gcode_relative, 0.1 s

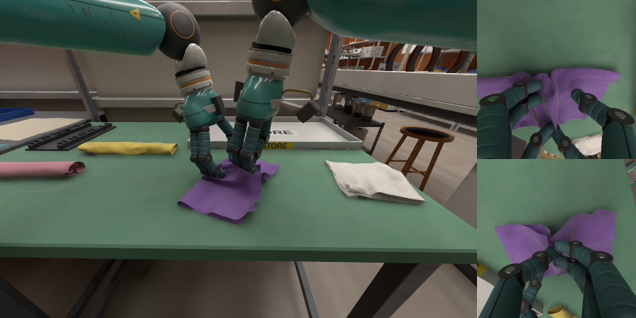R 473 -20 49, 6 13 -99, -84 54 2, 0, tips 0 -8 144, 12 6 145, -12 4 146. L 511 29 26, -6 -28 -96, 86 -51 10, 40, tips 0 29 145, 12 -28 146, -12 -28 146. Base. Head 0 29. Camera 199 0 206, 88 0 -48, 0 -100 0

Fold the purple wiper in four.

T2 G91 G1 X-1.0 Y0.5 Z0.1 A0.0 B0.0 C0.0 S38.8
T2 M100 (thumb) 0.0 -2.5 0.0
T2 M100 (index) 0.0 1.7 0.0
T2 M100 (middle) 0.0 1.6 0.0
